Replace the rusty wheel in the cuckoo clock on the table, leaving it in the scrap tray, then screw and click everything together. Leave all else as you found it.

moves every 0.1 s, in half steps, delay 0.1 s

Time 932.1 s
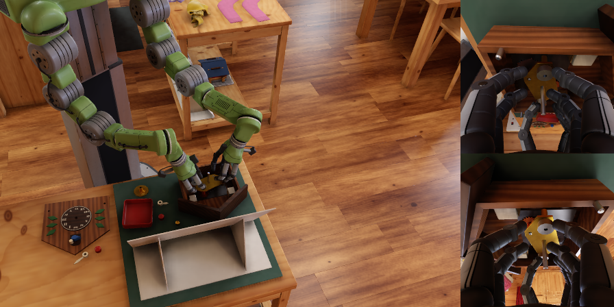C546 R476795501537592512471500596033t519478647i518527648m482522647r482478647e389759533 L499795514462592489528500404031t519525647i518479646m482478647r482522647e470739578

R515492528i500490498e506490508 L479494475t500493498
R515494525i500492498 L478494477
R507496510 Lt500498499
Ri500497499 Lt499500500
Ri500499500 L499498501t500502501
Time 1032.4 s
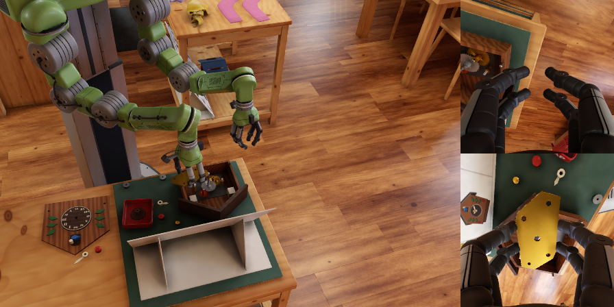C546 R475773494500600499446501584052t519467647i518534646m482533646r482466646e408731527 L522778538510598483586500552021t518518647i518482647m482482647r482518646e462747594

R551514559
R548518557
R541528550500500497500
R531538537
R516536524
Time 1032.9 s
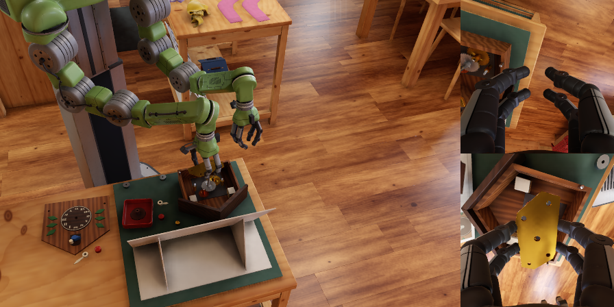C546 R486779507500600499446501584052t519467647i518534646m482533646r482466646e414734531 L522778538510598483586500552021t518518647i518482647m482482647r482518646e462747594

R505528510
R499514501
R496504499
hold
hold
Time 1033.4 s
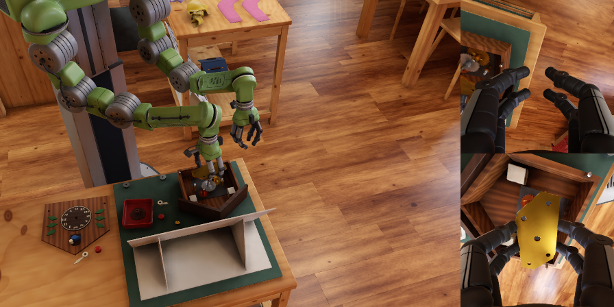C546 R488785508501600499446502584052t519467647i518534646m482533646r482466646e415738532 L522778538510598483586500552021t518518647i518482647m482482647r482518646e462747594

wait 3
R496496499 L496496499
hold
R496498499
hold
hold
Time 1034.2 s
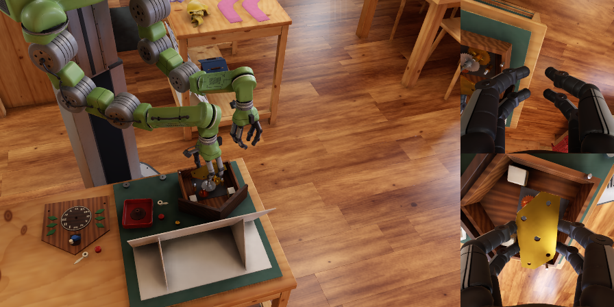C546 R488785508501600499446502584052t519467647i518534646m482533646r482466646e415738532 L522778538510598483586500552021t518518647i518482647m482482647r482518646e462747594

hold
R497500500497500497500
R496502499496500496500 L497498500
R494504500
R494504500
R497504500
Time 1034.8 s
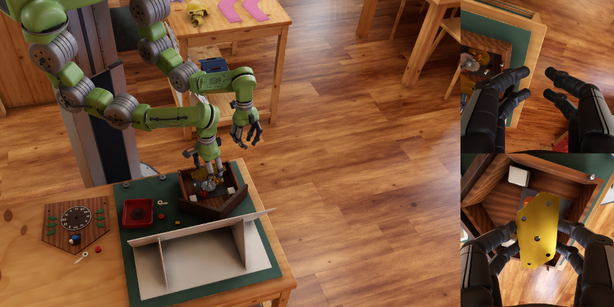C546 R487786508503600497446504584052t519467647i518534646m482533646r482466646e413739533 L522778538510598483586500552021t518518647i518482647m482482647r482518646e462747594

hold
R499502501
R499502501
R497502500
R497502500
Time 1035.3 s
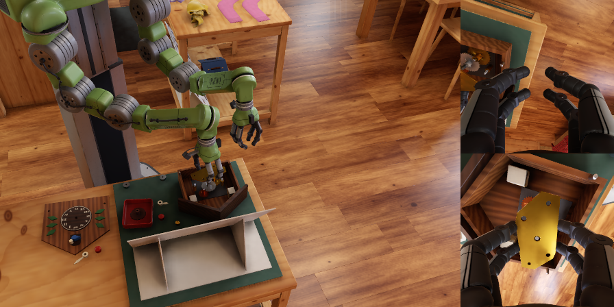C546 R487787508503600497446504584052t519467647i518534646m482533646r482466646e413740533 L522778538510598483586500552021t518518647i518482647m482482647r482518646e462747594

hold
hold
hold
R497506500
R497514500
R497522500
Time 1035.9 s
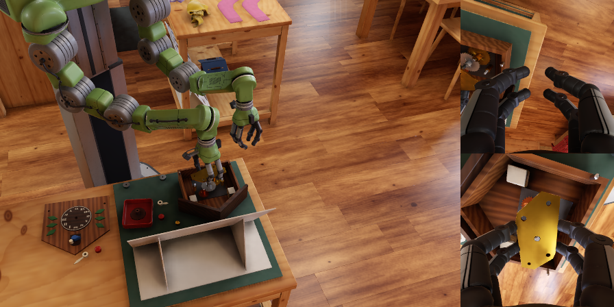C546 R487789508503600497446504584052t519467647i518534646m482533646r482466646e413741533 L522778538510598483586500552021t518518647i518482647m482482647r482518646e462747594

R497526500
R499524501
R499516501499502499500
hold
R496500502
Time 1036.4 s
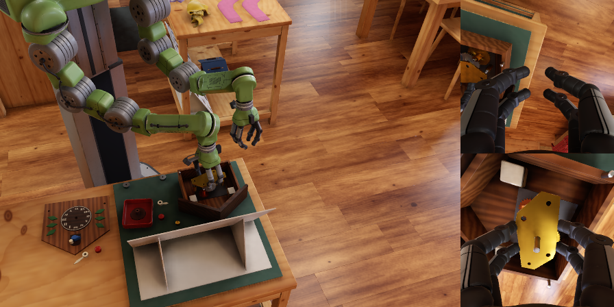C546 R488795508503600496447505584052t519467647i518534646m482533646r482466646e413744533 L522778538510598483586500552021t518518647i518482647m482482647r482518646e462747594

hold
R497498500
hold
hold
R499496501499498501500
R497496503497498506500
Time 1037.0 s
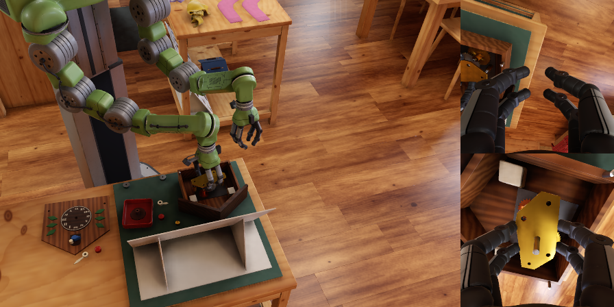C546 R487795508503600496446505584052t519467647i518534646m482533646r482466646e413744533 L522778538510598483586500552021t518518647i518482647m482482647r482518646e462747594

hold
R499498501
hold
hold
hold
R497498500500498500500
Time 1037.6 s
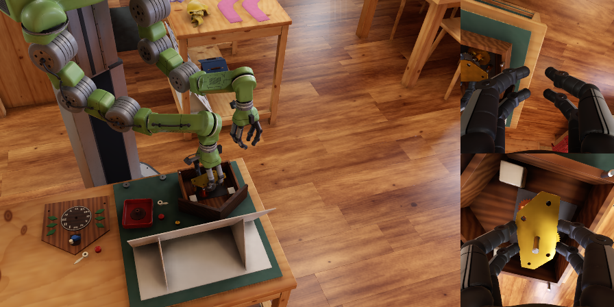C546 R488795508500600495446504584052t519466647i518534646m482533646r482466646e414743533 L522778538510598483586500552021t518518647i518482647m482482647r482518646e462747594

R497502500
R497504500
R497504500
R497502500
R497502500
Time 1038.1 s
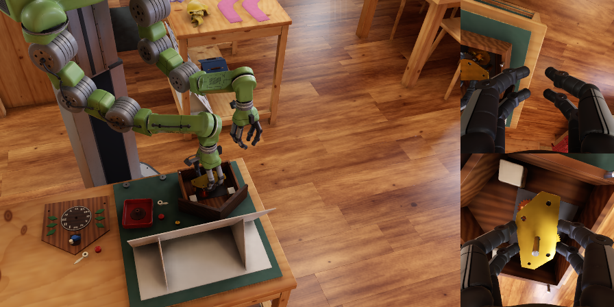C546 R487796508500600495445504583052t519466647i518534646m482533646r482466646e414743533 L522778538510598483586500552021t518518647i518482647m482482647r482518646e462747594

R497502500
R499502501
R499504501
R499506501
R497506500
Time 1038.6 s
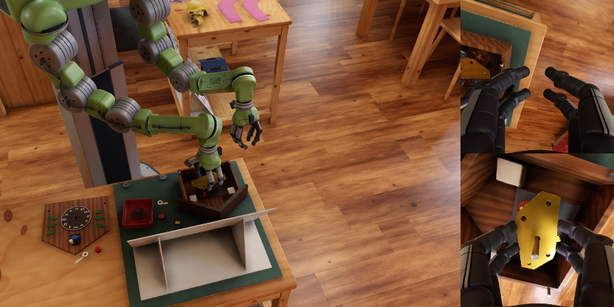C546 R488798508500600495445504583052t519466647i518534646m482533646r482466646e414744533 L522778538510598483586500552021t518518647i518482647m482482647r482518646e462747594

R497504500
R496504502
R497502500
R497502500
R499502501
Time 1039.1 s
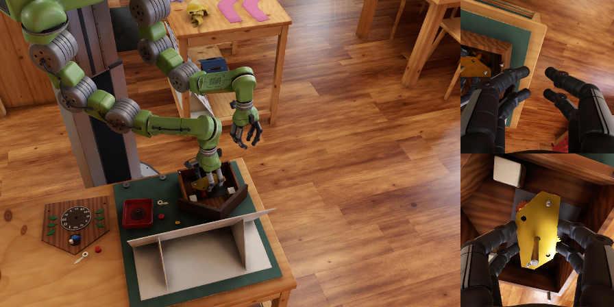C546 R487800508500600495445504583052t519466647i518534646m482533646r482466646e413745533 L522778538510598483586500552021t518518647i518482647m482482647r482518646e462747594

R499504501
R497504500
hold
hold
hold
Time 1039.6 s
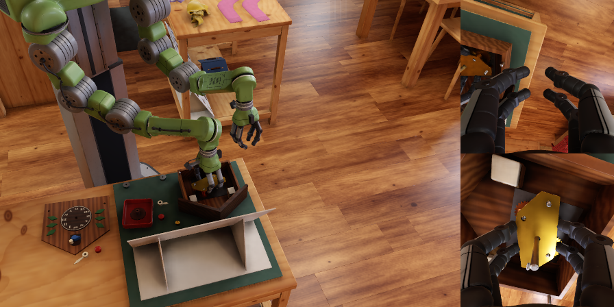C546 R487801508500600495445504583052t519466647i518534646m482533646r482466646e413745533 L522778538510598483586500552021t518518647i518482647m482482647r482518646e462747594

R499500501t500508499i500488498m500487498r500512498 L497500500t500505500i500496500m500495500r500505500
R499502501t500501500i500499500m500499500r500501500e504502498 Lt500507500i500494500m500493500r500507500e499494501
Rt500499500i500501500m500501500r500499500
R496498502t500499500i500501500m500502500r500499500 L499498501
Rt500498500i500502500m500502500r500498500 L499498501
R497494500t500498500i500502500m500502500r500498500 L494494500500502500500
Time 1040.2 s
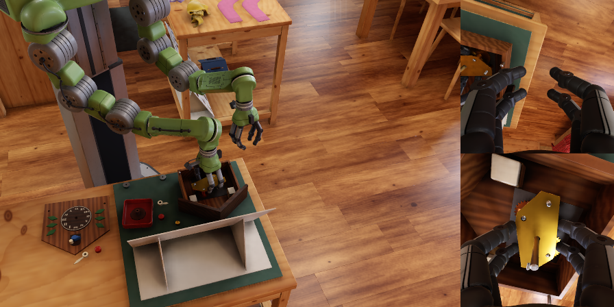C546 R487801508500600495445504583056t519464647i518535647m482535646r482464646e413745533 L522778538510598483586500552033t518525647i518476647m482476647r482524647e462746595

R497480500t500495500i500505500m500504500r500495500 L480486498503512500500
R497462500t500496500i500504500m500504500r500497500 L463480495504524501500
R497448500 L449486493507534504500
R496440499 L443500493507538504500
R487432488501502499500 L442510492507540504500
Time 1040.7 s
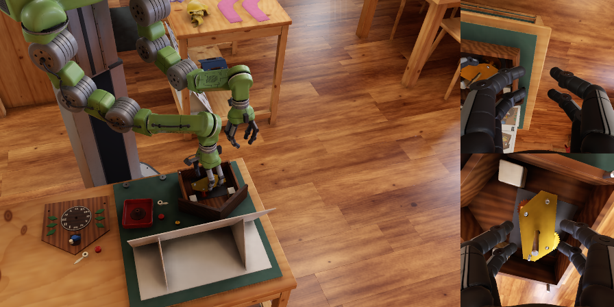C546 R487793508501600495445504583065t519459647i518540646m482540646r482460646e414742533 L514775536505599485594500535033t518525647i518476647m482476647r482524647e458744594

R475426471503504497500 L443514493507538504500
R458428452503508494500 L442516495506538505500
R443436435504510493500 L442516495506538505500
R433446428505510491500 L442518495504540507500
R433452426505510491500 L442520495504540507500
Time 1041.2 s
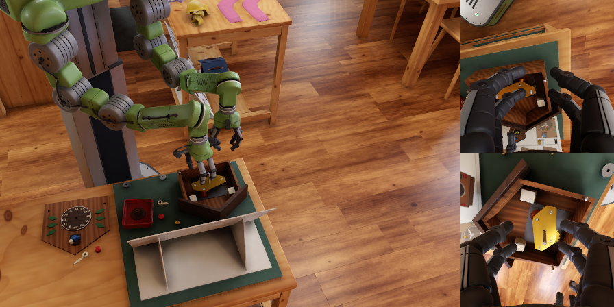C546 R478775497506600497450505587065t519459647i518540646m482540646r482460646e407737528 L500779534497599490600503500033t518525647i518476647m482476647r482524647e453743595

R433456426505512491500 L443520496503538508500
R433454423507512493500 L443520496503538508500
R434454424507512493500 L443520496500538508500
R433454426505512491500 L443518496500538508500
R434454427505512491500 L443516496500538508500
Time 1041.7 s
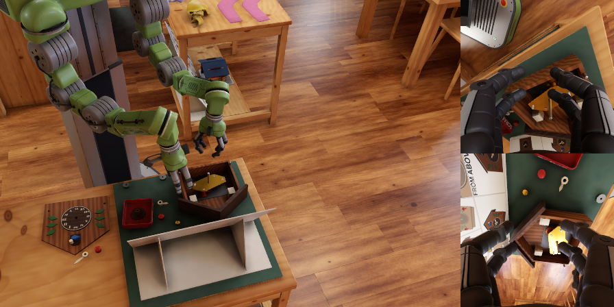C546 R462764477514599502460503592065t519459647i518540646m482540646r482460646e397732519 L485785533487599495593510466033t518525647i518476647m482476647r482524647e448743596

R434456427507510493500 L443512496500538508500
R434460427507510493500 L445512495499538510500
R436470431505512491500 L446506493498538511500
R449496444504510493500 L446498490496538510500
R464520463503506497500 L446492487496538510500
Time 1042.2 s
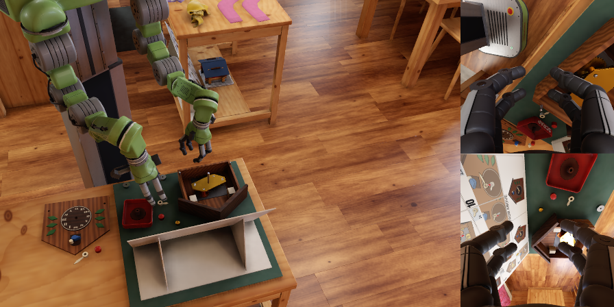C546 R446754457523597506470501595065t519459647i518540646m482540646r482460646e391726510 L470788531478598500575517436033t518525647i518476647m482476647r482524647e445741596

R481518482501502499500 L450486483496538510500
L456486483496538513500
R500500503 L461488486493536513500
L464496488493536513500
L469500490493536513500
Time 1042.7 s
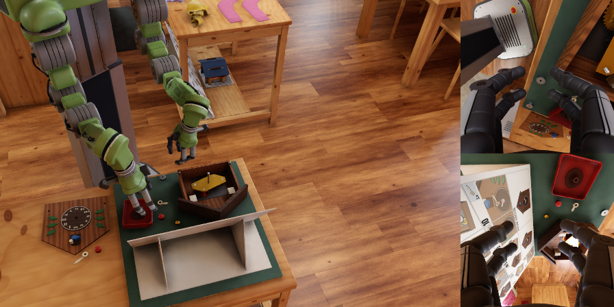C546 R443758453524597508471500596065t519459647i518540646m482540646r482460646e389728508 L458785526470595505547519414033t518525647i518476647m482476647r482524647e444737592

L470504491493536513500
L471508492490536513500
L473510494490536513500
L473512494489536514500
L473514494489536514500
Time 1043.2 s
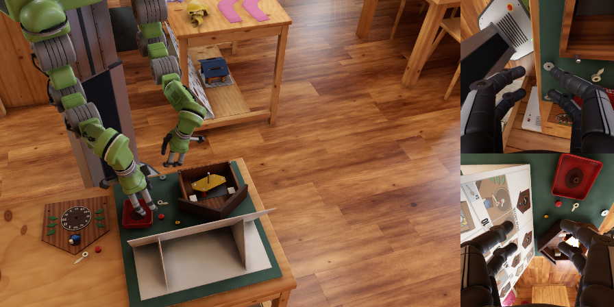C546 R443757453524597507471500596065t519459647i518540646m482540646r482460646e390728508 L450787523461592510513517402033t518525647i518476647m482476647r482524647e444736588

L476516494489534514500
L477518495489534514500
L477524495488534516500
L477530495488532516500
L481540496490526513500
